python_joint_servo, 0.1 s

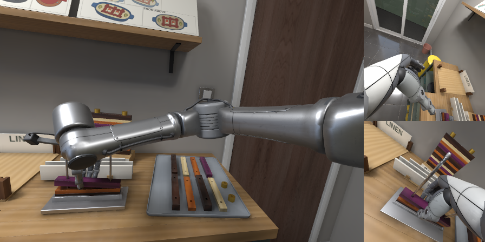R joints 76 32 -78 95 46 -95 114, 719 -62 74, 2 3 -100, 82 -57 -1, 30, tips 15 27 134, 24 74 136, 7 74 135, -11 75 131. L joints 93 82 -59 125 -108 88 -23, 575 230 370, 64 -49 -59, -36 -87 33, 104, tips 9 10 133, 25 -112 135, 7 -113 135, -11 -113 131. Torso joints 716. Base. Camera 195 89 386, 66 -72 -21, -72 -69 9
right.servo_j([1.319, 0.561, -1.368, 1.658, 0.798, -1.659, 1.996])
right.gripper.move(0.030)
right.move_thumb(0.015, 0.027, 0.134)
right.move_index(0.024, 0.074, 0.136)
right.move_middle(0.007, 0.074, 0.135)
right.move_ring(-0.011, 0.075, 0.131)
left.servo_j([1.621, 1.436, -1.034, 2.179, -1.882, 1.534, -0.393])
left.gripper.move(0.104)
left.move_thumb(0.009, 0.010, 0.133)
left.move_index(0.025, -0.112, 0.135)
left.move_middle(0.007, -0.113, 0.135)
left.move_ring(-0.011, -0.113, 0.131)
torso.move(0.716)
base.move(0.000, 0.000, 0.000)

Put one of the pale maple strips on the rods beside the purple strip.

right.servo_j([1.376, 0.585, -1.331, 1.688, 0.860, -1.706, 1.978])
right.move_thumb(0.015, 0.028, 0.134)
left.servo_j([1.622, 1.437, -1.033, 2.179, -1.881, 1.535, -0.394])
